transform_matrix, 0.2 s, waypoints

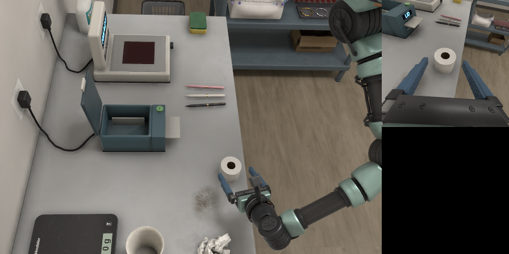R 319 -42 73, -46 -73 -50, -84 54 0, 80. Camera 792 158 1008, -44 -35 -83, -68 73 5
matrix: -0.268 -0.844 -0.464 0.319 -0.420 0.536 -0.732 -0.042 0.867 -0.001 -0.499 0.073; gripper: 0.080

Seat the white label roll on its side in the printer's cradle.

matrix: -0.269 -0.844 -0.464 0.311 -0.421 0.536 -0.732 -0.055 0.866 -0.001 -0.499 0.051
